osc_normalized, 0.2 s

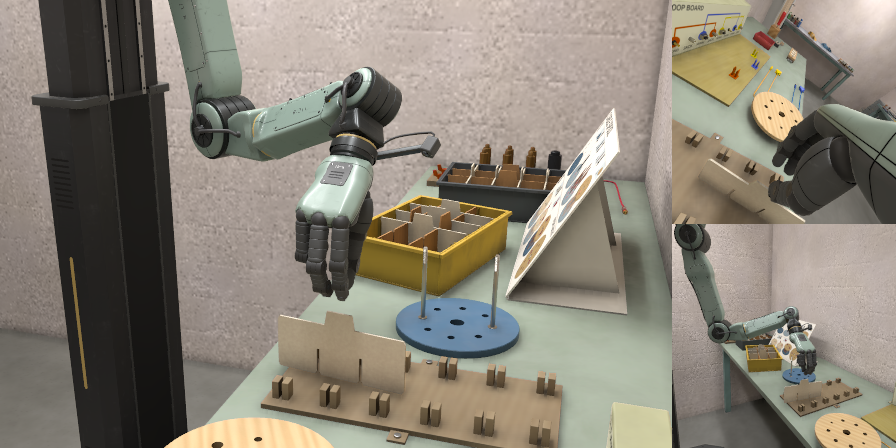R 509 -269 155, 0 -6 -100, 1 -100 6, 18, tips 19 38 149, 31 75 150, 8 75 149, -13 49 79. Base. Camera 912 -1110 541, -42 85 -31, 90 44 0

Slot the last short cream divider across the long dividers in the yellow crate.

[-0.003, 0.006, -0.106, 0.000, 0.000, 0.000, 0.69, 0.000, 0.000, 0.000, 0.000, 0.000, 0.000, 0.000, 0.000, 0.000, 0.000, 0.000, 0.000, 0.000, 0.000, 0.000]
